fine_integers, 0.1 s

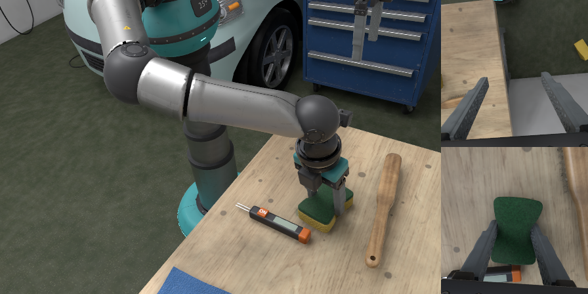R 497 -220 24, 4 18 -98, 99 -17 1, 47. L 446 71 190, 0 0 -100, 0 100 0, 80. Camera 664 -651 594, -51 54 -67, 80 58 -15
49674,-21976,2351,-23094,-19481,-2221,4743,44568,7111,18951,-3,-31413,4,8000

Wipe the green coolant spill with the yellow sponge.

46862,-21649,2151,-23062,-19451,-2113,4600,44566,7120,18955,1,-31416,1,8000
